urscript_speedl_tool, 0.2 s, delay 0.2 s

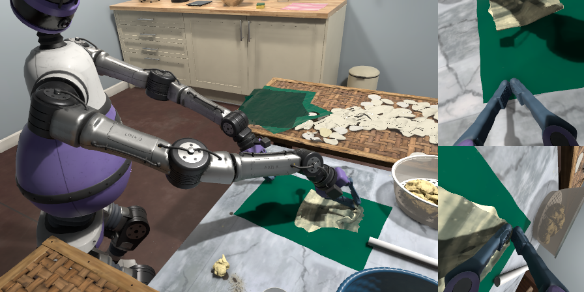R 345 663 737, 71 71 2, 71 -70 -11, 2. L 126 670 884, 52 79 -34, -55 0 -84, 0. Camera 687, -3 52 85, 100 6 0

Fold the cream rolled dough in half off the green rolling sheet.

speedl(in_tool([0.000, 0.019, 0.001, 0.01, 0.03, 0.02]), a=5) # right
rq_move(221) # right
speedl(in_tool([0.000, 0.000, 0.000, 0.00, 0.00, 0.00]), a=5) # left
rq_move(255) # left
